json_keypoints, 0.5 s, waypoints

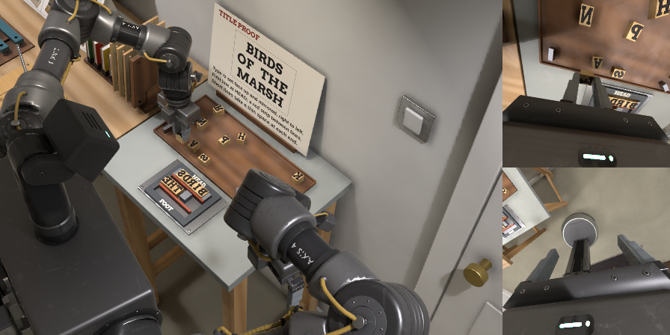R 343 -177 1259, 0 0 -100, 0 -100 0, 110. L 471 458 926, 0 0 -100, 26 -97 0, 25. Camera -18 -676 2347, 33 52 -79, 86 -51 1
{"right": {"points": [343.1, -177.2, 1379.5, 343.2, -112.0, 1259.6, 343.2, -242.0, 1259.4]}, "left": {"points": [470.7, 457.5, 1045.9, 477.0, 435.9, 926.0, 465.4, 479.2, 925.9]}}

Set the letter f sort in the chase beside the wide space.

{"right": {"points": [343.4, -177.8, 1379.3, 343.6, -112.5, 1259.5, 343.4, -242.5, 1259.2]}, "left": {"points": [425.8, 343.2, 1045.5, 435.3, 340.2, 925.5, 416.2, 346.0, 925.5]}}
